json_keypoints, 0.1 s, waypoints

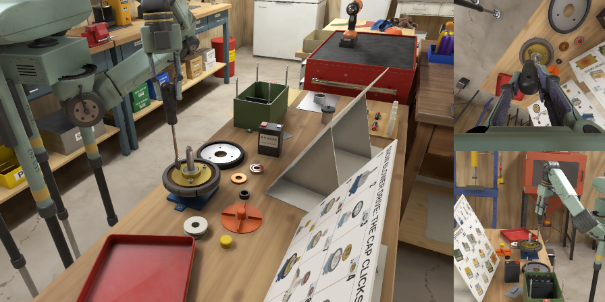R 557 -111 285, 8 -15 -99, 89 47 0, 31. Base. Camera 856 -794 570, -20 83 -53, 98 22 -2
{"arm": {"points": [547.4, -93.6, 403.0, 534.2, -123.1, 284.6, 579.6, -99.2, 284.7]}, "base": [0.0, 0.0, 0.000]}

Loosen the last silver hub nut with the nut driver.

{"arm": {"points": [541.3, -101.0, 402.1, 549.1, -131.9, 284.5, 565.1, -93.2, 282.9]}, "base": [0.1, 0.4, 0.000]}
